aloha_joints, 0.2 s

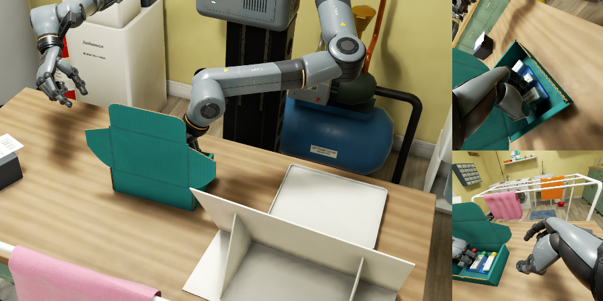R joints 5 56 -1 115 74 -54 44, 582 -271 190, 7 70 -71, 99 -11 -1, 31, tips 17 14 123, 26 79 125, 6 44 75, -13 40 67. L joints 61 41 -66 92 77 -62 -32, 595 37 62, 14 24 -96, -4 97 24, 26, tips 17 -28 123, 26 -70 125, 6 -71 124, -14 -43 56. Torso joints 653. Base. Camera 1552 480 1001, -73 -26 -64, -36 93 3
[1.067, 0.710, -1.158, 1.600, 1.339, -1.083, -0.558, 0.27, 0.017, -0.028, 0.123, 0.026, -0.070, 0.125, 0.006, -0.071, 0.124, -0.014, -0.043, 0.056, 0.095, 0.985, -0.011, 2.009, 1.297, -0.943, 0.761, 0.33, 0.017, 0.014, 0.123, 0.026, 0.079, 0.125, 0.006, 0.044, 0.075, -0.013, 0.040, 0.067, 0.653, 0.000, 0.000, 0.000]

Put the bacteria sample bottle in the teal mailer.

[1.048, 0.688, -1.172, 1.566, 1.322, -1.057, -0.576, 0.12, 0.019, -0.039, 0.120, 0.025, -0.063, 0.123, 0.006, -0.065, 0.123, -0.013, -0.043, 0.057, 0.105, 0.983, -0.019, 1.998, 1.297, -0.944, 0.758, 0.33, 0.017, 0.013, 0.123, 0.027, 0.079, 0.125, 0.006, 0.044, 0.076, -0.013, 0.040, 0.066, 0.653, 0.000, 0.000, 0.000]
